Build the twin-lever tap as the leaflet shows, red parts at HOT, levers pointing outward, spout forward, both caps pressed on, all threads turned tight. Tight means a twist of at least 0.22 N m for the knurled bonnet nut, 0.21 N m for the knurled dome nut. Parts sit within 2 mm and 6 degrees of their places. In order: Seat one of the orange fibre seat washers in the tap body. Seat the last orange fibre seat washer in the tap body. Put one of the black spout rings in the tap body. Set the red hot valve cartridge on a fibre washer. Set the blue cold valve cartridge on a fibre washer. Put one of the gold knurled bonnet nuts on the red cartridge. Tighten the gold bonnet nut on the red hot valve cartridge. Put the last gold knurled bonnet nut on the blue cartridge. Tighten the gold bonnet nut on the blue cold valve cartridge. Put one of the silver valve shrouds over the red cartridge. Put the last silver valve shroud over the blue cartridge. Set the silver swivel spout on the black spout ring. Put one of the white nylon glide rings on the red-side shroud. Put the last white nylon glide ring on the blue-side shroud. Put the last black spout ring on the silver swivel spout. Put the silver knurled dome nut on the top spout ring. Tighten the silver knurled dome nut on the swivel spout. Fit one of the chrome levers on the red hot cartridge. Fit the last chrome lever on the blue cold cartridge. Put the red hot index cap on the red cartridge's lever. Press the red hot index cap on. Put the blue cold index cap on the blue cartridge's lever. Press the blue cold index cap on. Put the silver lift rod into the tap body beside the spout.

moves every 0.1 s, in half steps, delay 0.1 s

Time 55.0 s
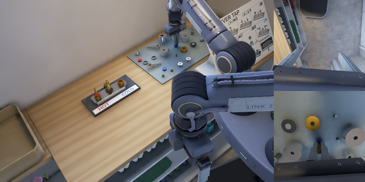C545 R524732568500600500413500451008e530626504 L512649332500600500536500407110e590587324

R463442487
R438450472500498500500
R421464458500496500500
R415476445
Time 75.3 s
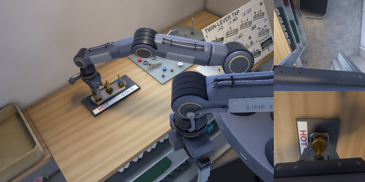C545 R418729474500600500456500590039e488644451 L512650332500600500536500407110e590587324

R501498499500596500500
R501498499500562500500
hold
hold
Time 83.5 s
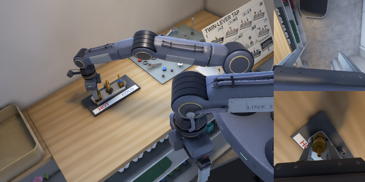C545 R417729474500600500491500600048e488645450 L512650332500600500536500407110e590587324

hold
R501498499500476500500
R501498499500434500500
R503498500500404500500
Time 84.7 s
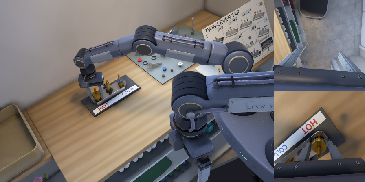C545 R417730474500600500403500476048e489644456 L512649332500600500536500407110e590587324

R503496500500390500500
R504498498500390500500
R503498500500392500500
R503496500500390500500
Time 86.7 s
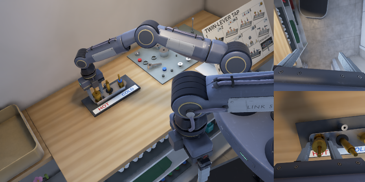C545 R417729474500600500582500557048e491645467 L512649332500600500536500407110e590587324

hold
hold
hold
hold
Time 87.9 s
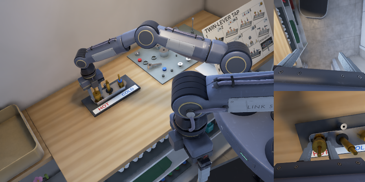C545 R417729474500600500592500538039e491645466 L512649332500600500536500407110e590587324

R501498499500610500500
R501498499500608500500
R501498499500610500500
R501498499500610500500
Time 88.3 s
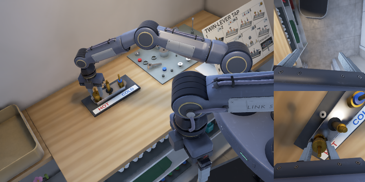C545 R418729474500600500592500461039e491644463 L512649332500600500536500407110e590587324

R501498499501612499500
R501498499501610499500
R501498499500612500500
R500498500500610500500
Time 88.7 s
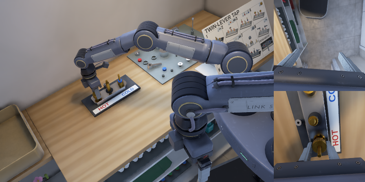C545 R418729474500600500536500407039e490643461 L512650332500600500536500407110e590587324

R500498500500612500500e497504477
R500498500501610501500
R500498500501612501500
R500498500501610501500
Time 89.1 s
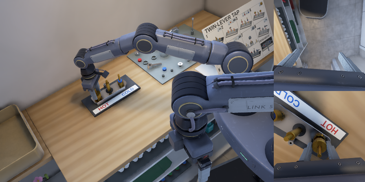C545 R418730474500600499457500410039e489643457 L512650332500600500536500407110e590587324

R500498500501608501500
R500498500501612501500
R500498500501610499500
R500498500501612499500
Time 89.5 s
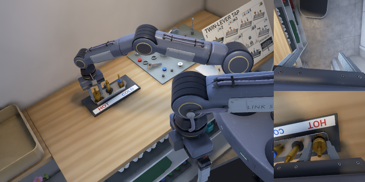C545 R418730474500600499405500469039e489644455 L512649332500600500536500407110e590587324

R501498501501610499500
R501498501501608499500
R501498501501610499500
R501498501501610499500
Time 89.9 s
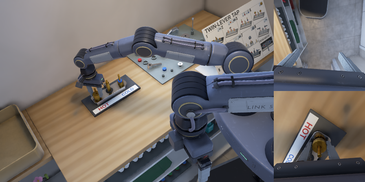C545 R417730474500600500417500556039e488644452 L512650332500600500536500407110e590587324

R503498500500610500500
R503498500500610500500
R503498500500602500500
R503498500500564500500
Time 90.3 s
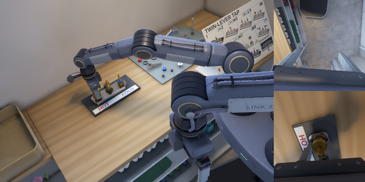C545 R417730474500600500472500596039e488645450 L512650332500600500536500407110e590587324

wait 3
R503498500500500500510
R503498500500500500509
hold
hold
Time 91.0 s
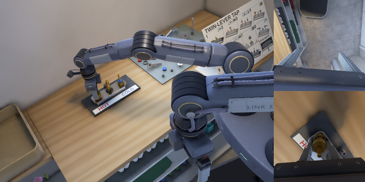C545 R417730474500600500491500600039e488645449 L512650332500600500536500407110e590587324

hold
hold
R501498499500476500500
R501498499500434500500
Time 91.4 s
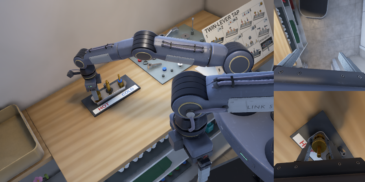C545 R417730474500600500490500599048e488645450 L512649332500600500536500407110e590587324

R503498500500402500500
R503496500500392500500
R503496500501392501500
R501496499499392501500
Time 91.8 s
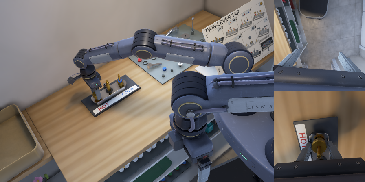C545 R417730474501600500428500570048e488644452 L512650332500600500536500407110e590587324

R503498497500390500500
R504498498500392500500
R504498498500392500500
R504498501500394500500
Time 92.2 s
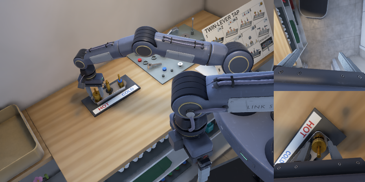C545 R417730474500600500401500485048e489644455 L512650332500600500536500407110e590587324

R503498500500394500500
R501496499500394500500
R501496499500392500500
R503498500500392500500
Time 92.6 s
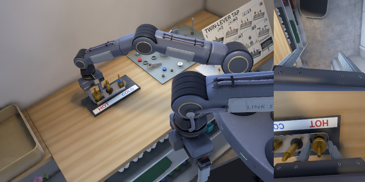C545 R417730474500600500434500425048e489644457 L512650332500600500536500407110e590587324

R503498500500392500500
R503498500500392500500
R503498500500392500500
R503498500500392500500
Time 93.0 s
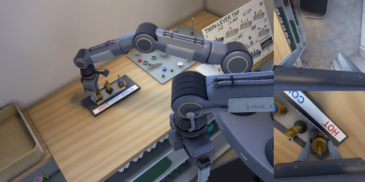C545 R417730474500600500509500400048e490644460 L512650332500600500536500407110e590587324

R503496497500394500500
R504496498500392500500
R503498500500390500500
R503498500500392500500
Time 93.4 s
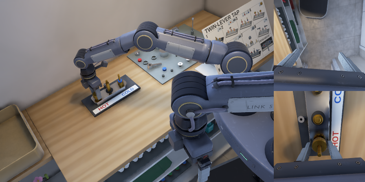C545 R417730474500600500578500437048e490644463 L512650332500600500536500407110e590587324

R503498497499392501500
R501498499499390501500
R503498500500392500500
R503498500500392500500
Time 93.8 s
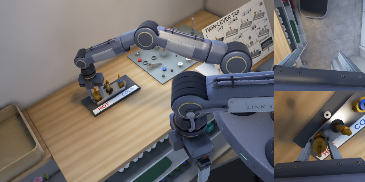C545 R417730474501600500597500523048e491645465 L512649332500600500536500407110e590587324

R501498499500416500500
R503498500501456501500
hold
hold
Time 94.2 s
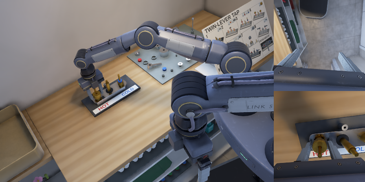C545 R417730474500600500582500558048e491645466 L512649332500600500536500407110e590587324

R501496499500502500483
hold
hold
R504498498
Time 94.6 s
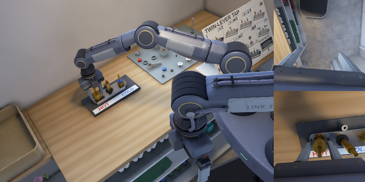C545 R417730474500600500582499557040e491645466 L512650332500600500536500407110e590587324

hold
hold
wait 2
R503498497499544501500
R503498497499588501500
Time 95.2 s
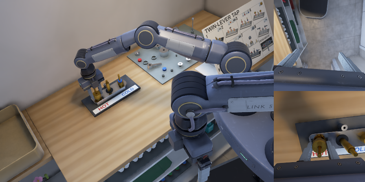C545 R417730474500600500589499546039e491645466 L512650332500600500536500407110e590587324

R503498497499606501500
R503498497500608500500
R501498499500610500500
R500498497500606500500
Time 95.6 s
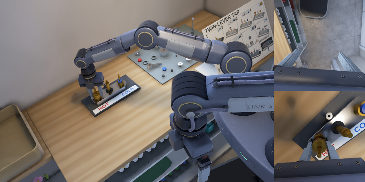C545 R418730474500600500595500469039e491644464 L512649332500600500535500407110e590587324

R500498497500608500500
R500498497500606500500
R500498497500608500500
R500498497501608501500
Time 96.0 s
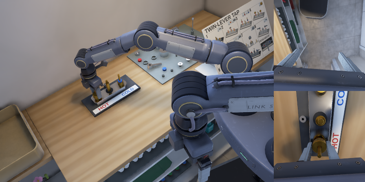C545 R418730474500600500553500415039e490644461 L512649332500600500535500407110e590587324

R499498499501608501500
R499498499501608501500e495502479
R500498500501608501500
R500498500501610501500
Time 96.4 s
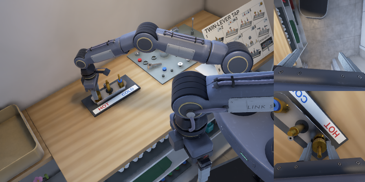C545 R418730474500600500465500406039e489643458 L512649332500600500536500407110e590587324

R500498500501608501500
R500498500500606500500
R500498500500610500500
R500498500503608500500
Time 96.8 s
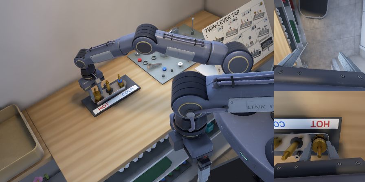C545 R418730474500600499408500460039e489643455 L512650332500600500536500407110e590587324

R500498500503608500500
R501498501500610500500
R501498501500608500500
R501498501500608500500
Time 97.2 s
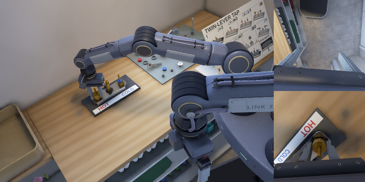C545 R417730474500600500404500529039e488644453 L512650332500600500536500407110e590587324

R501498501500608500500
R501498501500608500500
R503498500500610500500
R503498500500604500500
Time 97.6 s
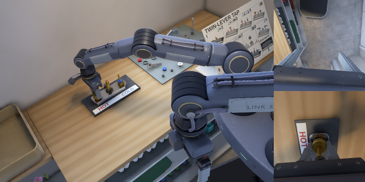C545 R417730474500600500453500588039e488645450 L512650332500600500536500407110e590587324

R503498500500568500500
R503498500500528500500
hold
hold
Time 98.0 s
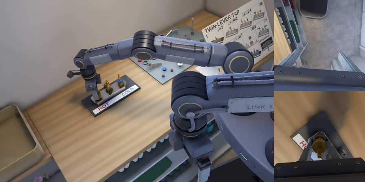C545 R417730474500600500492500600039e488645450 L512649332500600500536500407110e590587324

R503498500500500500510
R503498500500500500508
hold
hold
R504498498500494500500
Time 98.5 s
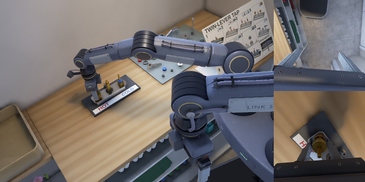C545 R417730474500600500492500600048e488645450 L512649332500600500536500407110e590587324

R504498498500460500500
R501496499500426500500
R501496499500410500500
R503498500500406500500
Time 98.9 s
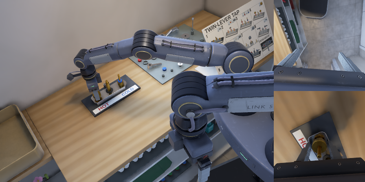C545 R417730474500600500457500590047e488645451 L512650332500600500536500407110e590587324

R503498500500406500500
R503496500500406500500
R503496500500406500500
R503498500500406500500
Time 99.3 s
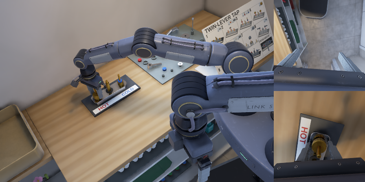C545 R417730474500600500405500533047e488644453 L512649332500600500536500407110e590587324

R503498500500406500500
R503498500500406500500
R504498498500406500500
R503498497499412501500
